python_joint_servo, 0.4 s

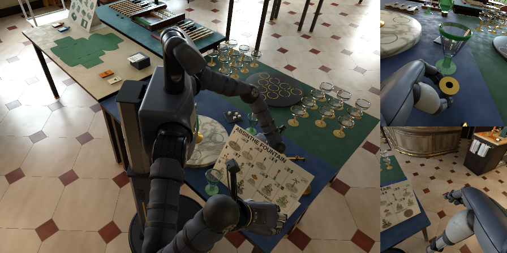R joints 1 68 58 119 107 -106 38, 330 -391 521, -1 50 -87, 100 0 0, 96, tips 15 -12 123, 21 106 124, 4 106 125, -13 107 122, -28 104 102. L joints 67 17 -126 53 75 -94 -139, 504 363 28, 30 64 -70, 91 -42 1, 21, tips 15 -28 124, 24 -64 125, 6 -64 125, -10 -41 59, -21 -40 54. Torso joints 777. Base. Camera 189 -783 1193, -7 71 -70, 99 12 2
right.servo_j([0.016, 1.188, 1.012, 2.081, 1.862, -1.844, 0.659])
right.gripper.move(0.096)
right.move_thumb(0.015, -0.012, 0.123)
right.move_index(0.021, 0.106, 0.124)
right.move_middle(0.004, 0.106, 0.125)
right.move_ring(-0.013, 0.107, 0.122)
right.move_little(-0.028, 0.104, 0.102)
left.servo_j([1.171, 0.296, -2.207, 0.921, 1.302, -1.647, -2.431])
left.gripper.move(0.021)
left.move_thumb(0.015, -0.028, 0.124)
left.move_index(0.024, -0.064, 0.125)
left.move_middle(0.006, -0.064, 0.125)
left.move_ring(-0.010, -0.041, 0.059)
left.move_little(-0.021, -0.040, 0.054)
torso.move(0.777)
base.move(0.000, 0.000, 0.000)

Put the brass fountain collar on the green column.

right.servo_j([0.016, 1.187, 1.012, 2.080, 1.862, -1.845, 0.658])
left.servo_j([1.247, 0.358, -2.193, 1.065, 1.304, -1.705, -2.393])
left.gripper.move(0.006)
left.move_thumb(0.016, -0.043, 0.120)
left.move_index(0.023, -0.057, 0.123)
left.move_middle(0.006, -0.057, 0.123)
left.move_ring(-0.010, -0.042, 0.056)
left.move_little(-0.021, -0.041, 0.052)
